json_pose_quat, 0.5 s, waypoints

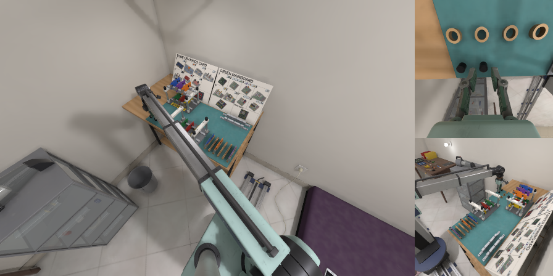R 403 956 54, 0 0 -100, 0 -100 0, 31. Base. Camera 15 210 826, 47 32 -82, 56 -83 0
{"arm": {"position": [0.403, 0.956, 0.054], "rotation": [0.000, -1.000, -0.001, 0.001], "gripper": 0.031}, "base": [0.000, 0.000, 0.000]}

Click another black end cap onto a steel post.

{"arm": {"position": [0.403, 0.956, 0.028]}}
